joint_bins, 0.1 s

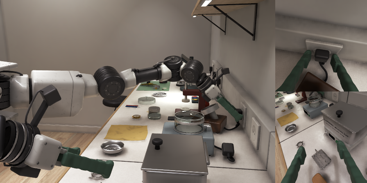R joints 117 30 -47 135 -78 -16 -55, 526 3 147, 41 74 -54, 88 -48 0, 85. L joints 120 34 -13 20 -50 -44 -151, 925 620 64, 71 3 -70, 2 -100 -2, 53. Torso joints 272. Camera 716 -479 410, -17 96 -23, 99 17 -2

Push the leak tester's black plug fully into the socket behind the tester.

128 128 128 128 128 128 128 175 127 129 128 131 125 127 131 110 128
